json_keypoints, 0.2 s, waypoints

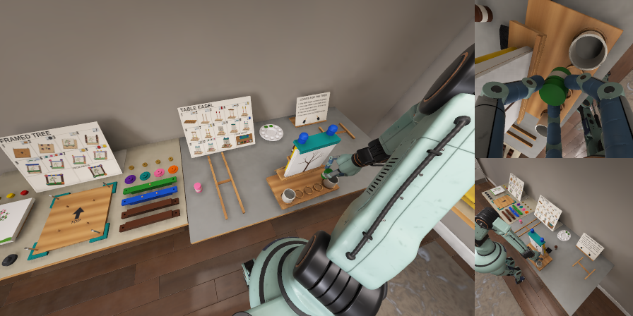R 297 -350 925, 31 12 -94, -94 16 -29, 31, tips 0 -22 146, 20 12 146, -21 12 146. Base. Head -17 53. Camera 39 188 1562, 58 -18 -79, -30 -96 0
{"arm": {"points": [260.2, -364.9, 1038.0, 321.2, -354.6, 932.1, 273.0, -346.4, 917.4], "thumb": [0.0, -22.4, 145.8], "index": [20.2, 12.0, 146.0], "middle": [-21.2, 12.5, 146.0]}, "base": [0.0, 0.0, 0.000], "head": [-0.300, 0.918]}

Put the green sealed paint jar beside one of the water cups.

{"arm": {"points": [259.3, -267.6, 1003.2, 305.5, -237.5, 895.0, 270.3, -243.4, 884.7], "thumb": [0.0, -15.6, 143.2], "index": [10.3, 7.1, 142.1], "middle": [-11.2, 5.8, 141.3]}, "base": [-0.1, -0.5, 0.000], "head": [-0.283, 0.918]}
